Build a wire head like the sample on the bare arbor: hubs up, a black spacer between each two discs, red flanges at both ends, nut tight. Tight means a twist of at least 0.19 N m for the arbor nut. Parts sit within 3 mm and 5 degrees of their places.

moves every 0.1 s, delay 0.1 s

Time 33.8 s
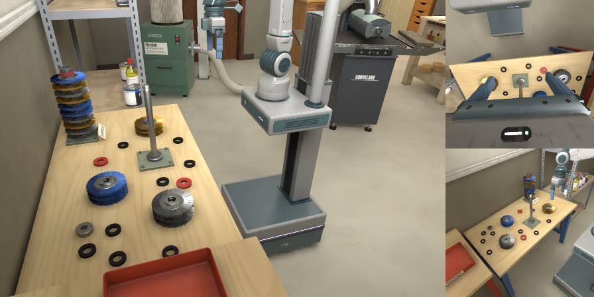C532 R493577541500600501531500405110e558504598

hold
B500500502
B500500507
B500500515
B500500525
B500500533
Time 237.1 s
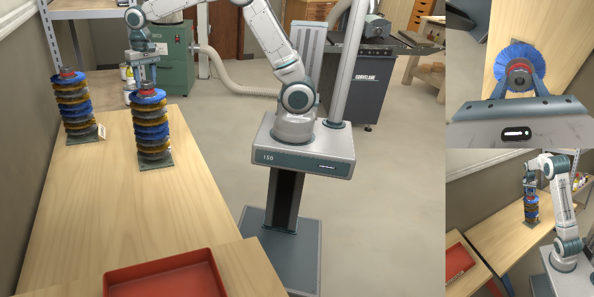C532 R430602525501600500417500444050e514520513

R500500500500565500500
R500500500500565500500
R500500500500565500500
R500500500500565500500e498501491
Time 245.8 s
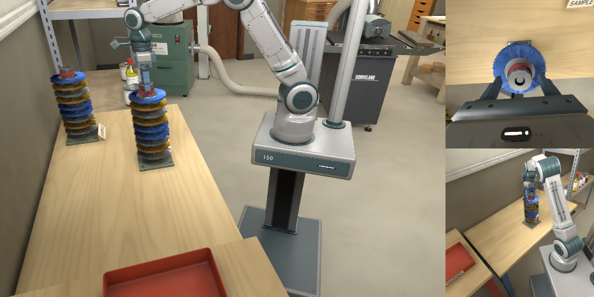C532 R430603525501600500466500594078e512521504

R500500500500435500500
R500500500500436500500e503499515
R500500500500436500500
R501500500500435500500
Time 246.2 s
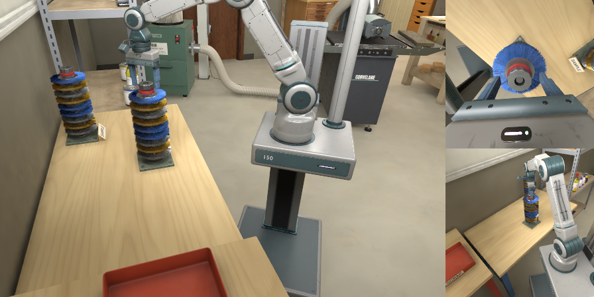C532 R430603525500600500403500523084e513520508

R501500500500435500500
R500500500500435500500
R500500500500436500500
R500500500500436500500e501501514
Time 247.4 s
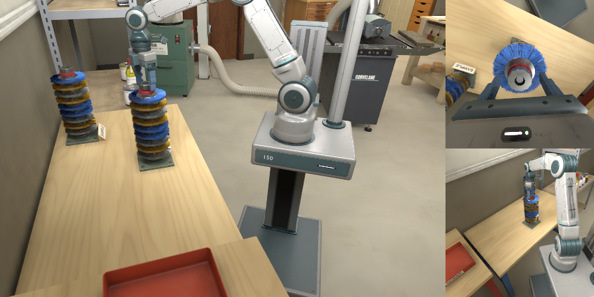C532 R430603525500600500578500437084e515521524

R500500500501436500500
R500500500500436500500e501505517
R501500500500449500460
R500500500500472500460
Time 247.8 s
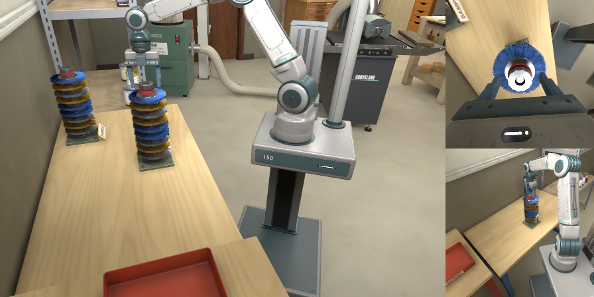C532 R430603525501600500598499521084e515523529

R500500500500492500465
hold
R500500499500514500500
R500500499500537500500
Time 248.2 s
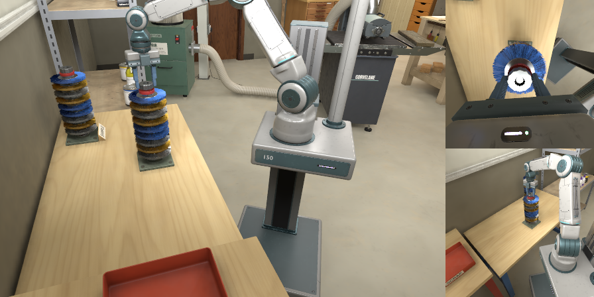C532 R430603525501600500590499544051e515523531

R500500499500556500500
R500500499500564500500
R500500499500565500500e500497487
R500500499500565500500
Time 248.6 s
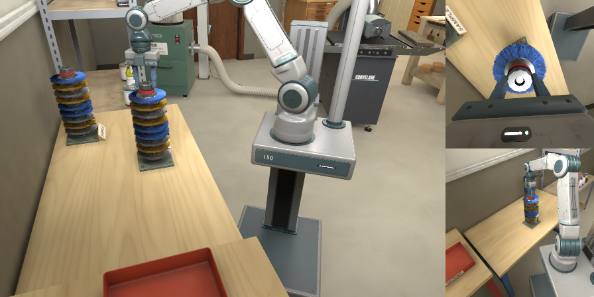C532 R430603525500600500600500492051e515522526

R500500499500565500500
R500500499500565500500
R499500499500565500500
R499500500500565500500e498499489
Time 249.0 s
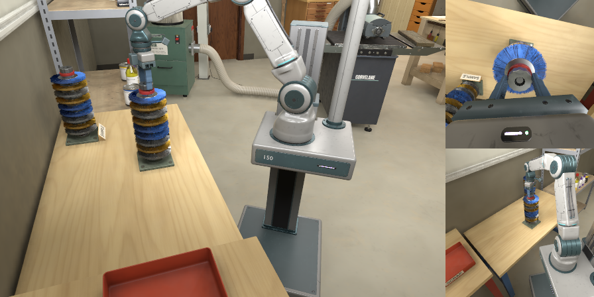C532 R431603525500600500546500411051e514521521

R499500500500564500500
R499500500500564500500
R499500500500565500500
R499500500500565500500
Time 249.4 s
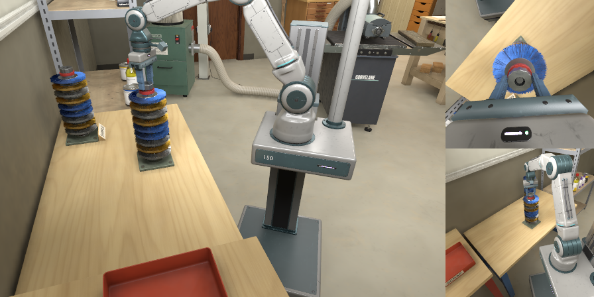C532 R431604525500600500470500405051e514520516

R499500500500565500500e498500490
R499500500500565500500
R500500500500565500500
R500500500500565500500
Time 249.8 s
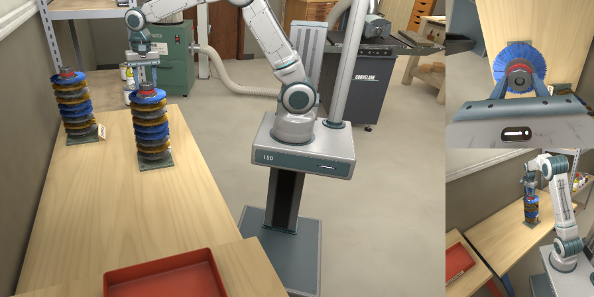C532 R430604525500600500403500475051e513520511

R500500500500565500500
R500500500500565500500e498501491
R500500500500564500500
R500500500500564500500
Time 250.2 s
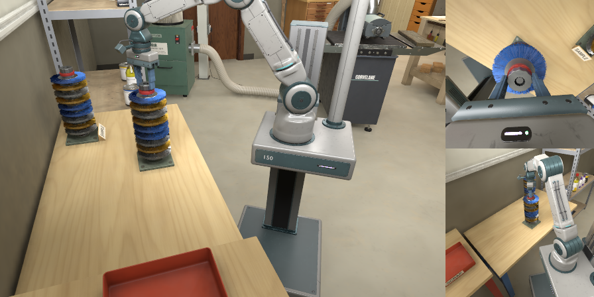C532 R430604525500600500420500561051e512520506

R500500500500551500500
R501500500500528500500
hold
hold
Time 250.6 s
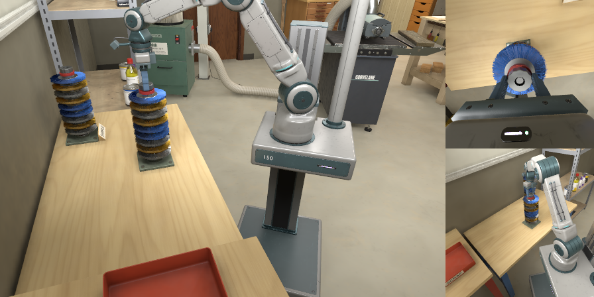C532 R430604525501600500474500597051e511521502

hold
R501499500500500500510
R501499500500500500509
hold
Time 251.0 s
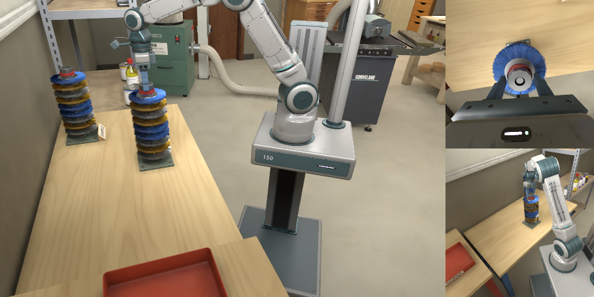C532 R430604525501600500477500597061e511521502

hold
R500500500500486500524
R500500500500463500500
R500500500500444500500
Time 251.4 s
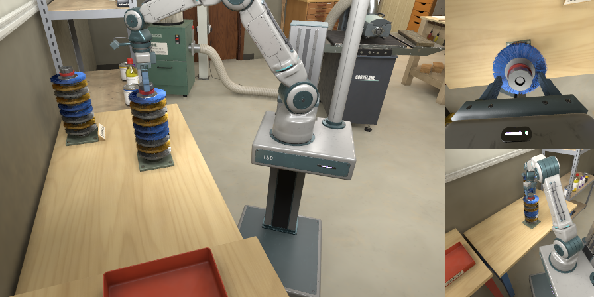C532 R430604525501600500466500594084e511521502

R500500500500436500500
R500500500500435500500e503498516
R500500500500435500500
R500500501499436500500
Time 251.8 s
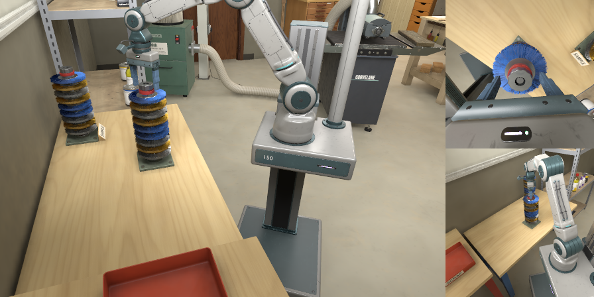C532 R430604525500600500406500534084e512520507

R500500500500435500500
R500500500500435500500
R500500500500435500500
R500500500500436500500e502501514
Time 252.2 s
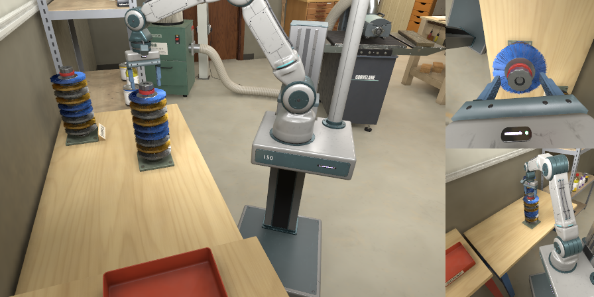C532 R430604525500600500415500447084e513520512

R500500500500436500500
R500500500500435500500
R500500500500435500500
R500500499500435500500
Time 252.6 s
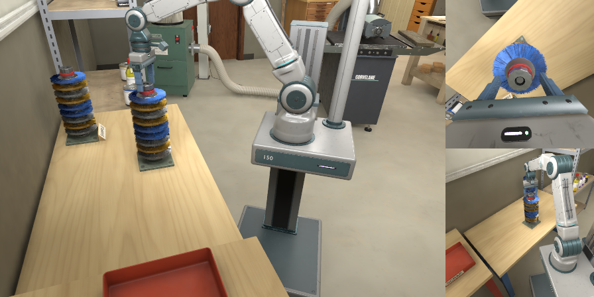C532 R430604525500600500488500401084e514520517

R500500500500436500500e501502515
R500500500500436500500
R500500501500436500500
R501500499500435500500
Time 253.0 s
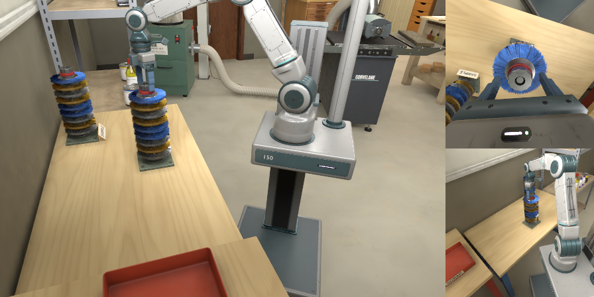C532 R430604525500600500570500428084e514521523

R500500499500435500500
R500500500500435500500e501505517
R500500501500436500500
R500500500500449500460
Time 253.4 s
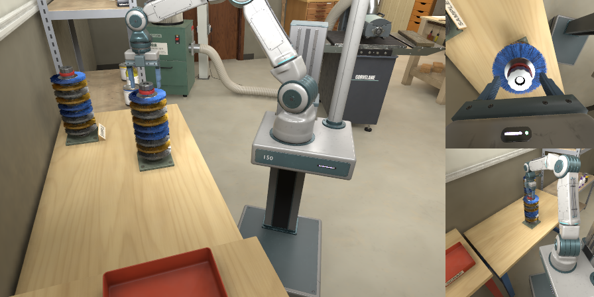C532 R430604525501600500599499511084e514522528

R500500499500472500460
R500500499500492500460
R500499500500500501483
R500499500
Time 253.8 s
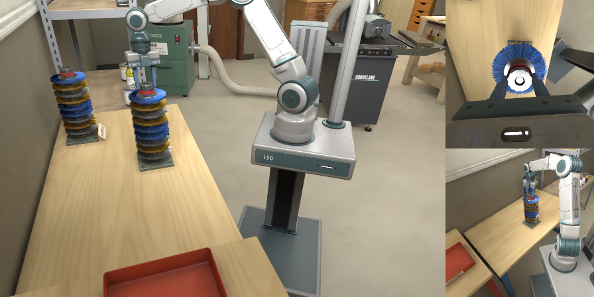C532 R430604525501600500590499544050e515524531

hold
R500500500500513500500
R500500500500537500500
R500500500500557500500
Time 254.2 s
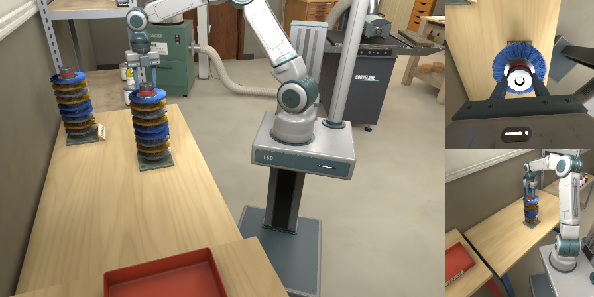C532 R430604525501600500594499534050e515523531

R500500500500564500500e500496487
R500500500500564500500
R500500500500565500500
R500500500500565500500
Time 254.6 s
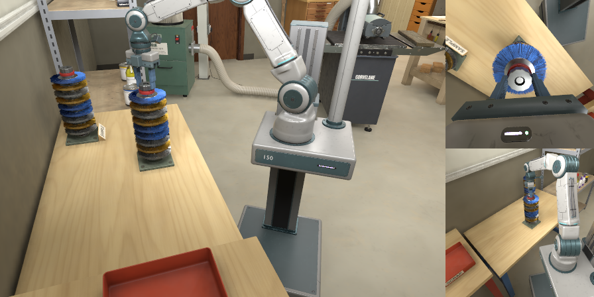C532 R430604525501600500586499449050e514522525

R500500500500565500500
R500500500500564500500e499498489
R500500500500565500500
R500500500500565500500
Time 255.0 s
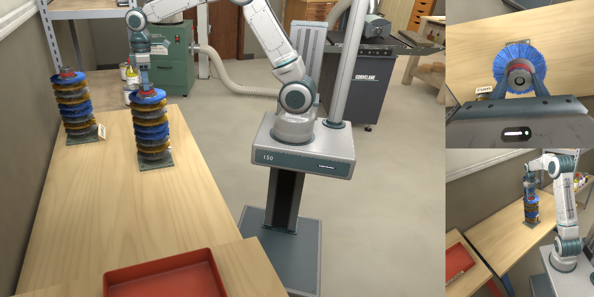C532 R430604525500600500514500401050e514521520

R500500500500565500500
R500500500500564500500
R500500500500565500500e498500490
R500500500500565500500
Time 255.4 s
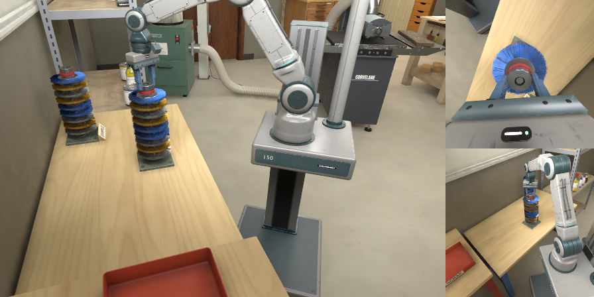C532 R430604525500600500431500427050e513520514

R500500500500565500500
R500500500500564500500
R500500500500565500500
R500500500500565500500e498501490
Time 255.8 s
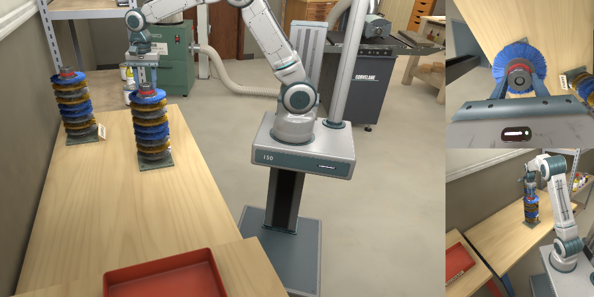C532 R430604525500600500400500508050e513520510

R500500500500565500500
R500500500500564500500
R500500500500565500500
R500500500500552500500
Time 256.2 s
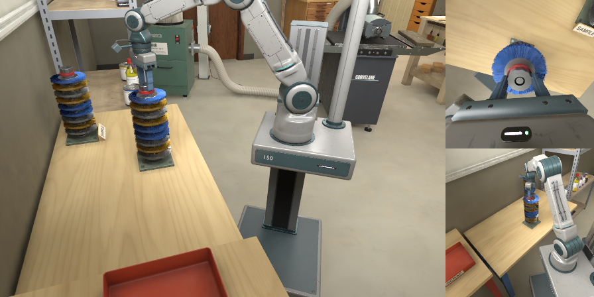C532 R430604525500600500444500583050e512521505

R500500500500528500500
R500500500500510500500
hold
hold
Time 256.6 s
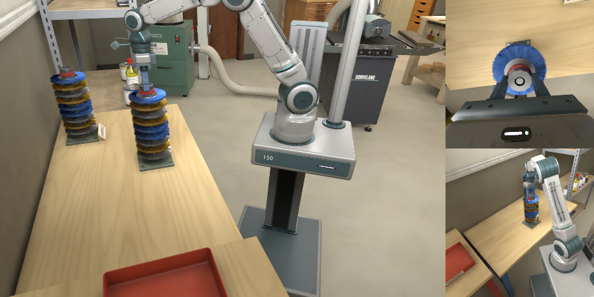C532 R430604525500600500473500596051e511521502

R500500500500504500529
hold
hold
hold
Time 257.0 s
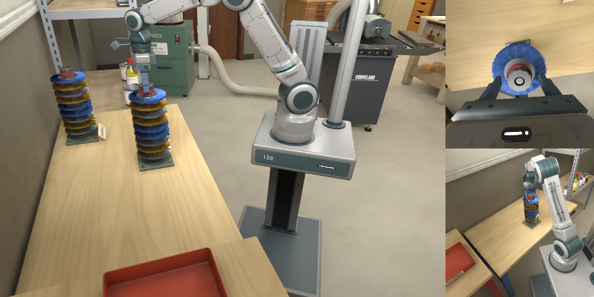C532 R430605525500600500476500597080e511521502

R501497499500497500500
R501492500500490500500
R501483500500484500500
R502471500500482500500
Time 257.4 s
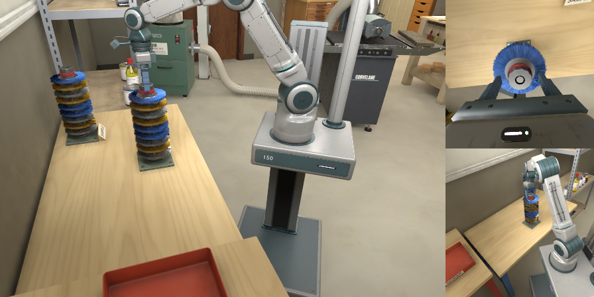C532 R430603525500600500468500595080e512521502

R506462499500481500500
R511457498500481500500e518488507
R517459497500482500500
R523464497500482500500
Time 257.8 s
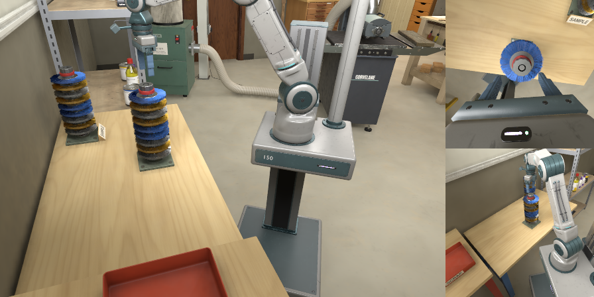C532 R433587524500600500444500583080e517517504

R524473496500481500500
R520482496500481500500
R512490499500486499500
R506496500500493499500
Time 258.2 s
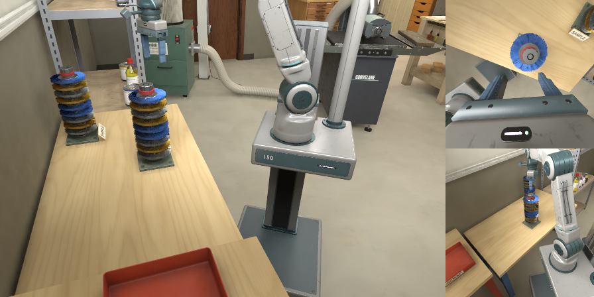C532 R442578523500600500425500566080e527512505

hold
hold
hold
hold
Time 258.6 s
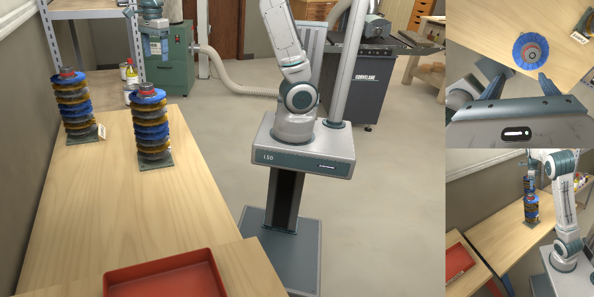C532 R443577523500600500423500564080e528512505

hold
hold
hold
hold
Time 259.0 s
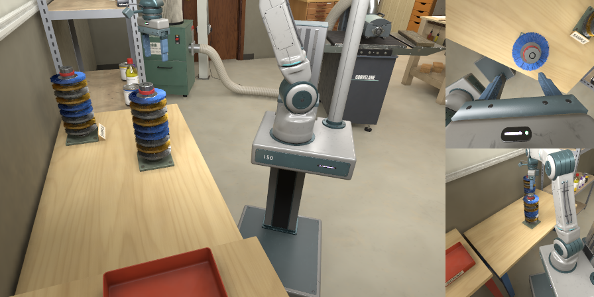C532 R443577523500600500423500564080e528512505

hold
hold
hold
hold
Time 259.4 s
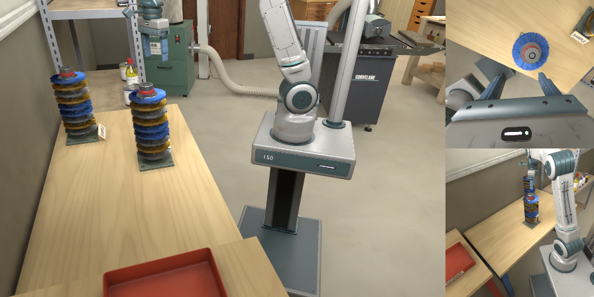C532 R443577523500600500423500564080e528512505

done
